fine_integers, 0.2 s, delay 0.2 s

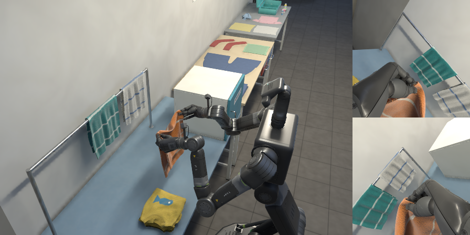R 522 -85 451, 82 51 -26, 48 -86 -18, 0, tips 15 41 125, 21 53 126, 1 52 126, -12 47 122, -28 49 110. L 541 149 451, 74 -63 -25, -60 -78 18, 0, tips 15 -39 126, 21 -54 127, 2 -50 126, -13 -47 122, -28 -50 110. Base. Camera -33 1236 1439, 33 -75 -58, -92 -39 -2
52214,-8509,45120,-21542,-4021,-15729,0,1520,4141,12485,2133,5287,12641,109,5167,12558,-1241,4729,12195,-2774,4919,10965,54106,14932,45145,20662,-5561,14928,0,1473,-3879,12608,2126,-5375,12664,207,-5024,12588,-1257,-4679,12207,-2803,-4953,10963,0,0,0

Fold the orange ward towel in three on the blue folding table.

52137,-8510,45150,-21554,-4022,-15729,0,2168,8690,9590,1813,2355,11131,465,3812,11767,-1243,4734,12199,-2768,4916,10966,54022,14936,45199,20646,-5546,14928,0,2214,-8900,9546,1870,-2470,11165,555,-3662,11775,-1255,-4664,12200,-2797,-4949,10963,-2156,-5339,-88
